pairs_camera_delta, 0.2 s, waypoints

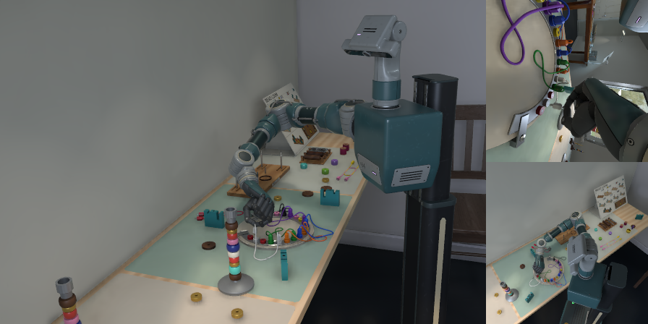R 34 191 1437, -30 86 -42, 89 10 -44, 0, tips 16 39 106, 19 49 108, 7 46 62, -10 43 56, -22 42 51. Base. Camera 699, -6 -95 -32

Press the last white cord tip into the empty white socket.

position x=+1 y=+4 z=+0 grip=+1 thumb thumb_x=+3 thumb_y=+13 thumb_z=-8 index index_x=+3 index_y=-12 index_z=-9 middle middle_x=+0 middle_y=+0 middle_z=+0 ring ring_x=+0 ring_y=+0 ring_z=+0 little little_x=+0 little_y=+0 little_z=+0 | base forward=+0 left=+0 turn_left=+0.0
